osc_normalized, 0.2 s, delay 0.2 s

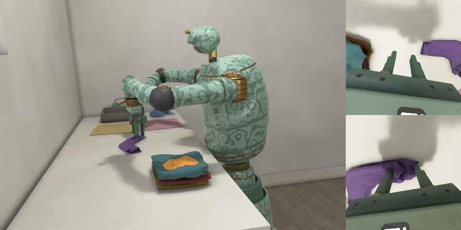R 480 -254 820, 3 4 -100, -59 -80 -6, 56. L 500 72 933, 0 0 -100, 17 -99 0, 35. Base. Camera 506 1371 1282, -13 -97 -22, -99 15 -6

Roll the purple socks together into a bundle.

[0.002, 0.000, -0.012, 0.000, 0.001, 0.014, 0.08, 0.000, 0.000, 0.000, 0.000, 0.000, 0.000, 0.37, 0.000, 0.000, 0.000]
